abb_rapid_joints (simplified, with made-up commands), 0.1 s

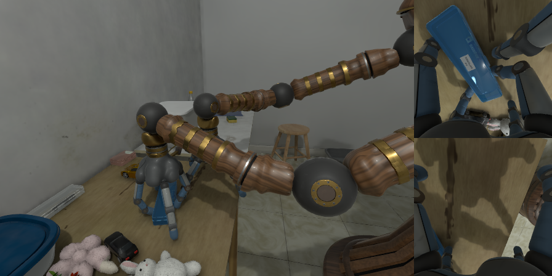R joints 15 67 -78 77 65 -100 -86, 731 -1 22, -5 -7 -100, -81 58 0, 195, tips 0 -137 159, 137 0 162, 0 137 162, -137 0 162. L joints 7 51 -24 62 19 -109 52, 849 174 20, 0 0 -100, -80 -60 0, 54, tips 0 36 177, 119 -2 175, 1 -37 177, -116 0 177. Torso joints 138. Camera 579 644 433, 24 -91 -35, -97 -25 -4
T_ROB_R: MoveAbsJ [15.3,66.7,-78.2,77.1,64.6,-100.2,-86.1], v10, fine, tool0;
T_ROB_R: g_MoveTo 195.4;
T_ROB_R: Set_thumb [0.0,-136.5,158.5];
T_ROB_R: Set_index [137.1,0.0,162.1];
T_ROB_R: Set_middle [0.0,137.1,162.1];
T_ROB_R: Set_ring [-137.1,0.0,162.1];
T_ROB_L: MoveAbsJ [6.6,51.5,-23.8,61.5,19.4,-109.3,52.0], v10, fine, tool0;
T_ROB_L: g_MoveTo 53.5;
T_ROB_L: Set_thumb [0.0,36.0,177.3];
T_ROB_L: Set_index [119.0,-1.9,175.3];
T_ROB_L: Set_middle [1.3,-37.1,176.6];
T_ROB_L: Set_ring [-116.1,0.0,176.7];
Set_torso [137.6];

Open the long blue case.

T_ROB_R: MoveAbsJ [15.3,66.7,-78.2,76.9,64.6,-100.2,-86.2], v10, fine, tool0;
T_ROB_R: Set_thumb [0.0,-136.4,158.6];
T_ROB_R: Set_index [137.8,0.0,161.0];
T_ROB_R: Set_middle [0.0,137.8,161.0];
T_ROB_R: Set_ring [-137.8,0.0,161.0];
T_ROB_L: MoveAbsJ [6.5,51.4,-23.9,60.8,19.3,-108.8,51.9], v30, fine, tool0;
T_ROB_L: g_MoveTo 38.7;
T_ROB_L: Set_thumb [0.0,-0.3,155.0];
T_ROB_L: Set_index [115.9,0.5,177.0];
T_ROB_L: Set_middle [-1.0,11.0,144.2];
T_ROB_L: Set_ring [-115.6,0.0,176.4];
